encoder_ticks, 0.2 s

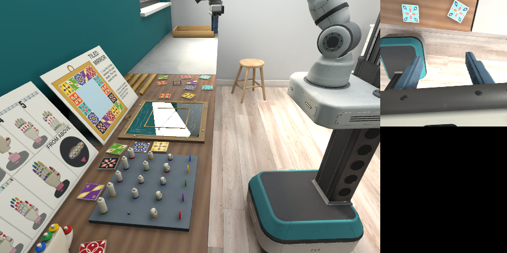R joints 48 33 82 0 66 -51, 462 -446 286, -1 0 -100, 6 -100 0, 66. Torso joints 505. Base. Camera 608 867 502, 0 -85 -53, -100 2 -3
2593,2424,2976,2043,2796,1469,66,505,0,0,2048

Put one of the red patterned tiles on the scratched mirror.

2572,2515,2831,2049,2849,1476,66,505,0,0,2048
